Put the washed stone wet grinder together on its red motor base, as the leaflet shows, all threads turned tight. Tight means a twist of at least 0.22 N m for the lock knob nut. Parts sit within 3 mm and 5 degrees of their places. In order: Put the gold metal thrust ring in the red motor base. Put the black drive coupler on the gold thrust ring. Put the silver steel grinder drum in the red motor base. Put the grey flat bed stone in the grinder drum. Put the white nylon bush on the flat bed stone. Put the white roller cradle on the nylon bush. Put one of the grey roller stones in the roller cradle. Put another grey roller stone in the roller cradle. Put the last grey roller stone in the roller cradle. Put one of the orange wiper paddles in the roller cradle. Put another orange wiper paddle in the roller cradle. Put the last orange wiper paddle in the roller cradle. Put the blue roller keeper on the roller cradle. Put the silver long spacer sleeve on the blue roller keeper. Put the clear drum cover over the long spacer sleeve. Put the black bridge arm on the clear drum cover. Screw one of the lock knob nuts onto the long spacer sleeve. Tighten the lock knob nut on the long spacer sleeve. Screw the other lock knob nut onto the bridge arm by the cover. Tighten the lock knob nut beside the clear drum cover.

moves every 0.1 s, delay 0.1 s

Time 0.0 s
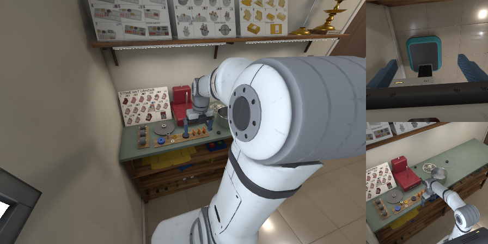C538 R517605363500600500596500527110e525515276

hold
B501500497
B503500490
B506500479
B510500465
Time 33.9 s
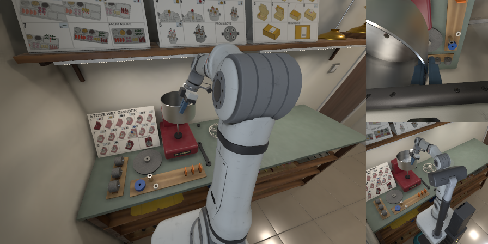C538 R495588381463593493525502403005e523518294

hold
R501497501503500501500
hold
R499499500504500501500
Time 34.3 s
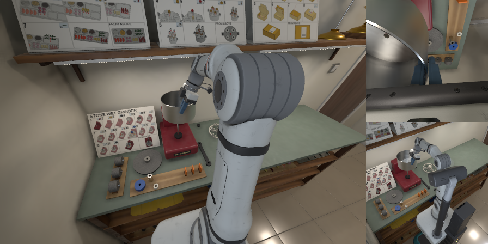C538 R495588381463593494525504403005e523517294

R497502499504500502500
R497505499504500503500
R498508499504500503500
R499508500504500502500
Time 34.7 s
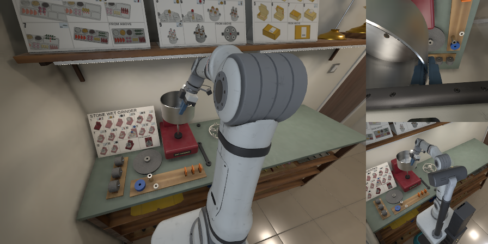C538 R494590381461592496524507403005e524517293

R499508499
R500508500
R500508500
R500509500
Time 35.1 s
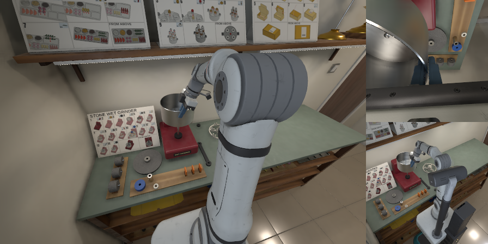C538 R493595381460591497524508403005e524517293

R500510500
R501514500
R500523502
R500529502
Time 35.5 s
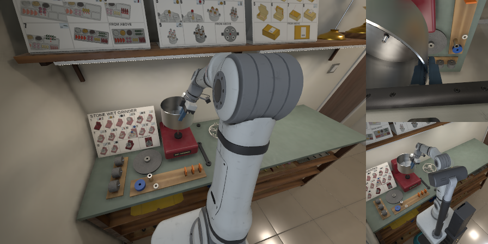C538 R493600381459591498524508403005e523518295

R501532501
R501533501
R501534502
R501532502
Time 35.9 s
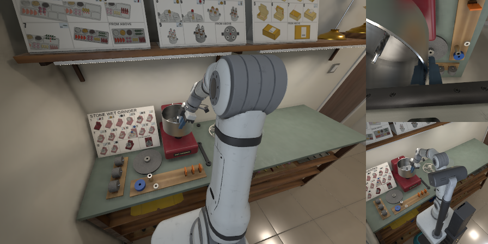C538 R493615381459591497525508403006e523519301

R501529502
R501522501
R501515501
R501508501
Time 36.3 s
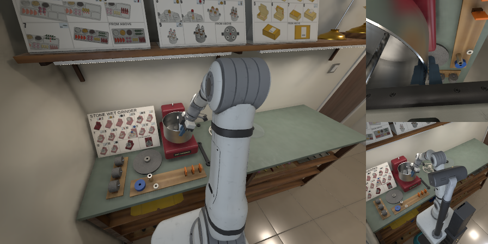C538 R493629381459591497525508403006e523522308

R501504501
R500502502501500500518
R500501502
hold
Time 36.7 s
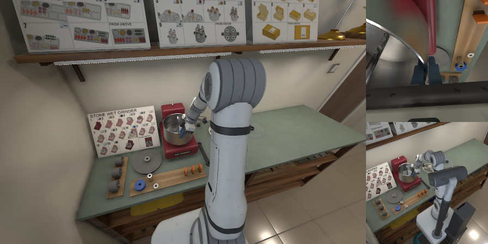C538 R493632382459591496525507403006e522523310

hold
hold
hold
hold
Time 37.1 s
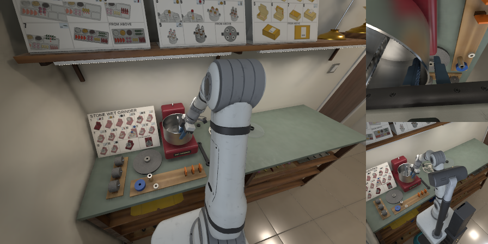C538 R493632382459591497525508403024e522523310

hold
R500492500
R500484501
R500475501
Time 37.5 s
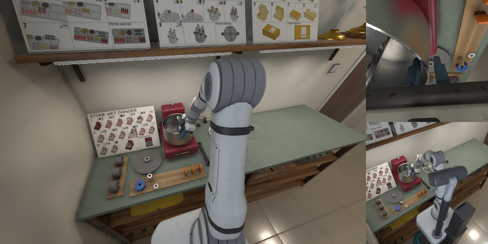C538 R493631382459591498525509403024e522522309

R498468500500500500527
R486465497499500500500
R472468494
R456485490498500500500
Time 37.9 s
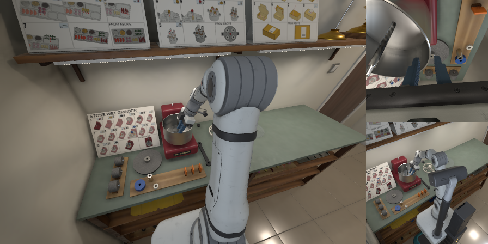C538 R491618382459591497525508403030e522520303

R445504488498500500500
R444522488498500500500
R447533489498500500500
R453541489498500500500
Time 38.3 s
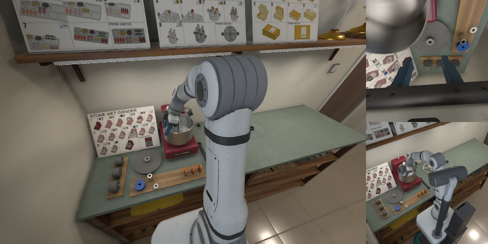C538 R470618377460592495525505403051e516520302

R457546490498500500500
R461549491498500500500
R465550492498500500500
R471549493
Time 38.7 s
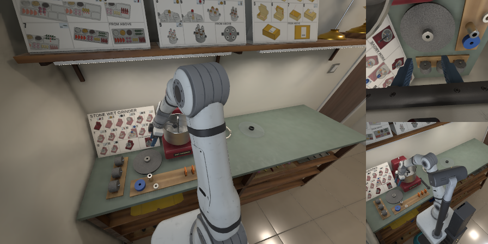C538 R451637373461592492525502403051e505526312

R478547495
R487540497499500500500
R494532499
R498521500
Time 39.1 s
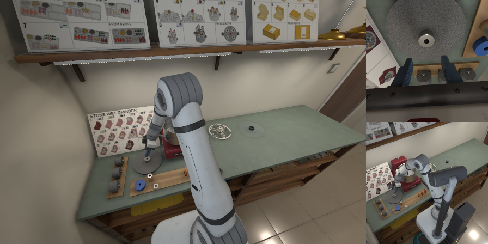C538 R441657370461592490525500403051e495535323

R500513499
R500506499
R500502500
hold
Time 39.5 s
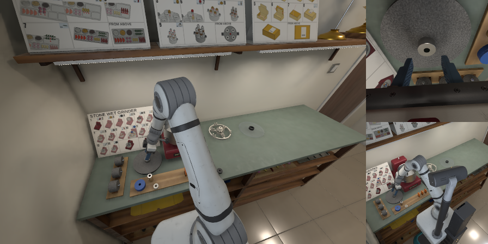C538 R440664370461592490525500403051e492538326

hold
R500505500
R500512499
R500517499500501501500
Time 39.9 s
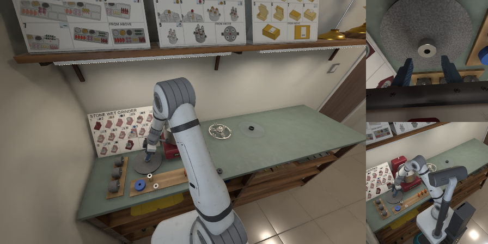C538 R440665370461591490525500403051e492538327

R500519499
R500516500500500500500
R500513500
R500507500
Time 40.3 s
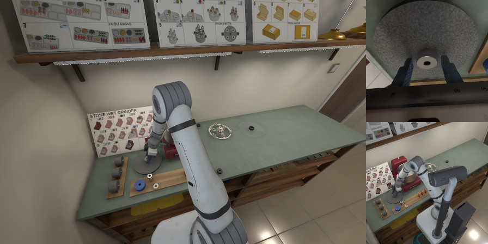C538 R440673370460591490524500403051e490542330

R500503499
R500501499
hold
hold
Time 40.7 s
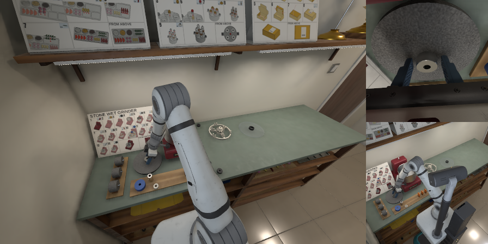C538 R440674370460591490524500403051e489544332

R500500500500500500475
hold
hold
hold
hold
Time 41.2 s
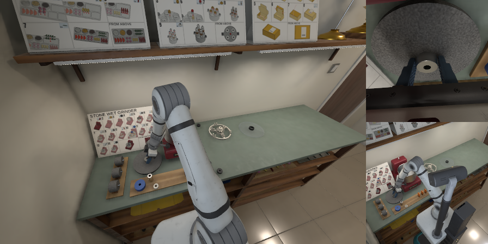C538 R440674370460591490524500403038e489544332

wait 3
R500494500
R500488501
R500477501
R501469500
